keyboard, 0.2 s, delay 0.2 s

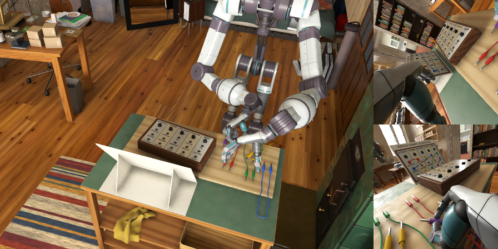R 321 1220 1260, 10 74 -67, -99 0 -14, 1, tips 24 39 133, 27 67 136, 9 55 80. L 282 1040 953, -18 86 -47, 93 0 -36, 119, tips 21 14 152, 30 -130 154, 6 -130 154. Base. Camera 2044, 3 66 75, 100 -4 0

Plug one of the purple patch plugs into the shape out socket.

R> a19 r37 s9 i6 q6 j2 x1 thumb 0 2 -1
